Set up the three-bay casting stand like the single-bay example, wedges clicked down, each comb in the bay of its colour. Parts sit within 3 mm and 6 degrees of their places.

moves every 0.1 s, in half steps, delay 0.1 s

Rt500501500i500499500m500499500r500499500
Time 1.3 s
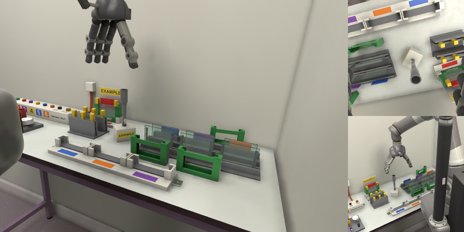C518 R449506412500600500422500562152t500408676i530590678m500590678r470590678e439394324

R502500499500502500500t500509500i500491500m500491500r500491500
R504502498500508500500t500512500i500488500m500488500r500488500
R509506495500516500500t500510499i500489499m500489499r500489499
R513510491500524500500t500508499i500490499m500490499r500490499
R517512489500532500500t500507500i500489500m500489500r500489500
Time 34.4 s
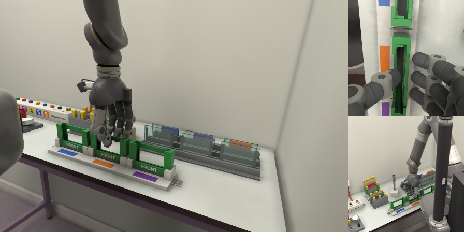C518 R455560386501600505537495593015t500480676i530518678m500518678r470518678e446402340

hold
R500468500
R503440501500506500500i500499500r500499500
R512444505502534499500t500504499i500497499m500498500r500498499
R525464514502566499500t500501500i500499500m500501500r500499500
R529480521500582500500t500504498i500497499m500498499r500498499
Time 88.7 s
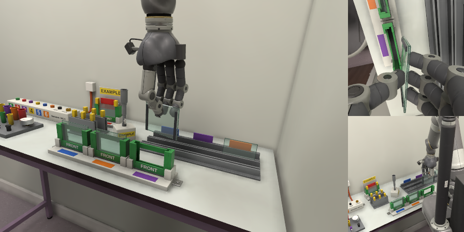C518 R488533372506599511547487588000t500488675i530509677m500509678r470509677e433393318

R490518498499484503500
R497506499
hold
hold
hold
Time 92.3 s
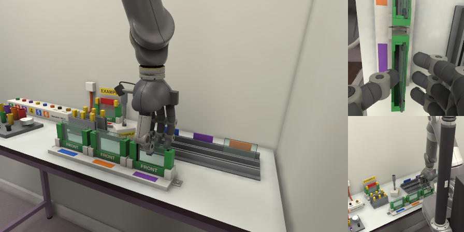C518 R486557373505599511537488592018t500478675i530519678m500519678r470519678e445403335

Rt500501500
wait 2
R500468500
R503440501500506500500t500502500i500498500m500498500r500498500
R523446506500534500500t500505498i500497499r500498499
R549468515500566500500t500502500i500498500r500498500
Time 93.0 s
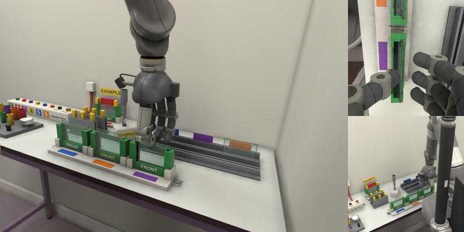C518 R487549373505599511542488590015t500480676i530518678m500518678r470518678e439399331

R562486524500582500500t500506498i500497499m500498499r500497499
R564494523500586500500t500498500i500501500m500501500r500501500
R563498522500588500500t500499501i500501500m500500501r500500501e480542571
R566502522500588500500m500500501r500501501
R565504525499588498500t500499501
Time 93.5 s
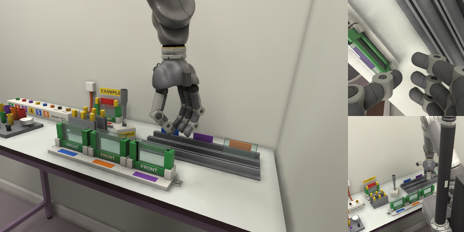C518 R504546379511599504594489532013t500481675i530517678m500518678r470517678e434408347

R566504522499588498500
R565504521500588500500
R565504521502588499500
R566506522501588497500
R566506522499586498500
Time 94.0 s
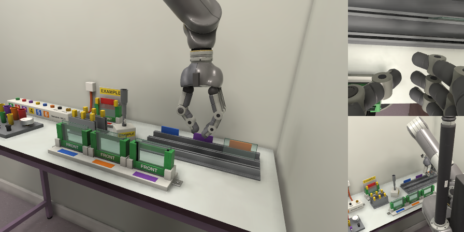C518 R522547385510599494586489450013t500481676i530517678m500517678r470517678e436428365

R566508522500586500500
R566508520502588499500
R566508520502588499500e552582527
R565510521502588499500
R565514521501586497500
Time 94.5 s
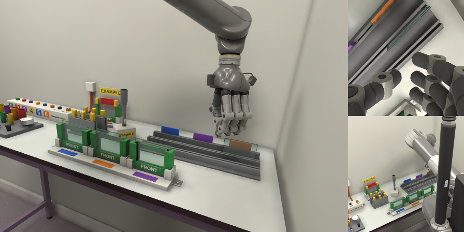C518 R540549390502599488519488403013t500481676i530517678m500517678r470517678e451451374

R561514518502578499500
R545516513502560499500
R529516508502538499500
R512510505502518499500
hold
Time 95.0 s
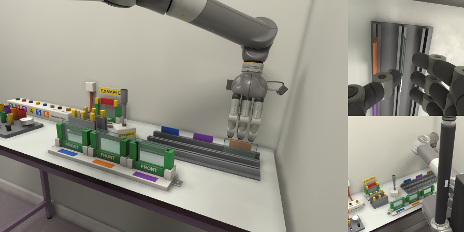C518 R552553394496599489465488407013t500481676i530517678m500517678r470517678e463463373

hold
hold
R501508497
R503520496
R501528497
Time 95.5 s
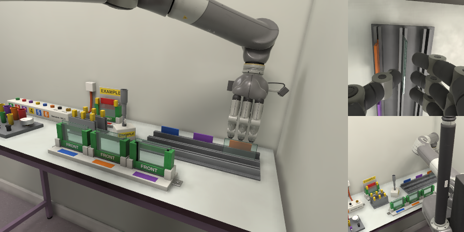C518 R552554394496599489463489408013t500481676i530517678m500517678r470517678e463464373

R500530500
R500530500
R500526500
R500514500
hold
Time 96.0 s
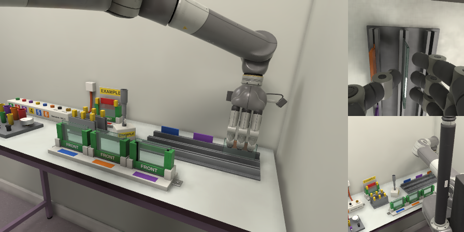C518 R553562394496599489463488408013t500481676i530517678m500517678r470517678e465468373

hold
Rt500505500i500496500m500495500r500495500
hold
Ri500496500m500495500r500495500
Rt500505500i500496500m500494500r500494500
